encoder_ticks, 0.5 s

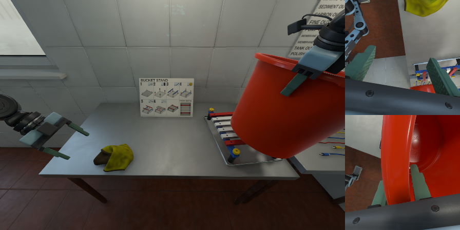R joints 149 57 -98 101 -80 102 5, 491 -348 455, 25 -9 -96, 57 -79 22, 26. L joints 58 69 -23 103 109 -93 -83, 437 359 255, 0 -57 -82, 94 -29 20, 84. Torso joints 442. Base. Head 0 40. Camera 180 0 614, 77 0 -64, 0 -100 0
3749,2700,928,3193,1138,3205,2109,26,2711,2837,1788,3223,3283,994,1101,84,442,0,0,2048,2049,2502

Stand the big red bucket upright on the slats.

3735,2758,925,3223,1068,3139,1873,0,2709,2838,1789,3224,3284,996,1099,84,442,0,0,2048,2049,2502
